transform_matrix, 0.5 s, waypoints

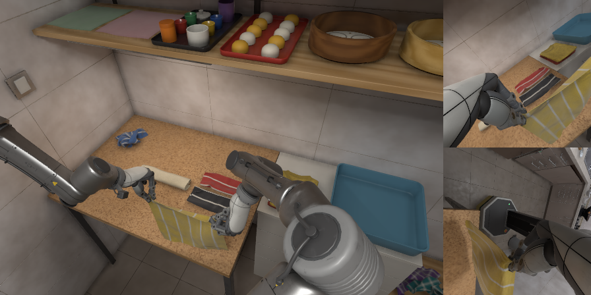R 547 -141 1084, 1 81 -59, -79 -36 -50, 0, tips 17 43 136, 26 54 136, 8 49 134, -11 46 60. L 548 96 1086, -1 -10 -100, -99 13 0, 0, tips 17 -42 136, 26 -53 135, 8 -52 135, -11 -46 60. Base. Camera 176 -370 1806, 64 33 -69, 41 -91 -5
right matrix: 0.614 -0.789 0.006 0.547 -0.468 -0.358 0.808 -0.141 -0.635 -0.499 -0.590 1.084; gripper: 0.000; thumb: 0.017 0.043 0.136; index: 0.026 0.054 0.136; middle: 0.008 0.049 0.134; ring: -0.011 0.046 0.060
left matrix: -0.126 -0.992 -0.015 0.548 -0.987 0.127 -0.095 0.096 0.097 0.003 -0.995 1.086; gripper: 0.000; thumb: 0.017 -0.042 0.136; index: 0.026 -0.053 0.135; middle: 0.008 -0.052 0.135; ring: -0.011 -0.046 0.060
base: 0.000 0.000 0.000

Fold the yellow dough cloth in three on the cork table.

right matrix: 0.437 -0.899 0.007 0.546 -0.475 -0.224 0.851 -0.143 -0.764 -0.375 -0.525 1.083; thumb: 0.020 0.066 0.128; index: 0.022 0.043 0.132; middle: 0.006 0.043 0.131; ring: -0.011 0.045 0.061
left matrix: -0.126 -0.992 -0.015 0.548 -0.987 0.127 -0.095 0.096 0.096 0.003 -0.995 1.086; thumb: 0.020 -0.066 0.127; index: 0.023 -0.043 0.132; middle: 0.006 -0.044 0.131
